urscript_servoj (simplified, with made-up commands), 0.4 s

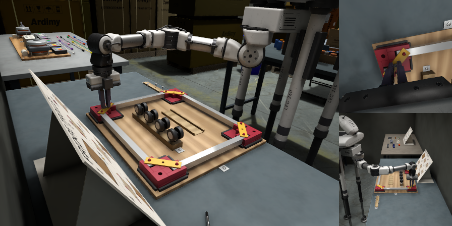R joints 43 95 -89 77 -86 92 -73, 844 -42 48, 0 0 -100, -95 -30 0, 10. Torso joints 559. Base. Camera 917 779 420, -34 -83 -45, -93 36 5
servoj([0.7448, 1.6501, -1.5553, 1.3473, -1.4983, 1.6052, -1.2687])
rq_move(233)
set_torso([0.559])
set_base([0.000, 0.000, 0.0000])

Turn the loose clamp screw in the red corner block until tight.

servoj([0.7450, 1.6704, -1.5803, 1.3509, -1.4782, 1.5867, -0.3595])
rq_move(255)
set_base([0.000, 0.000, 0.0001])
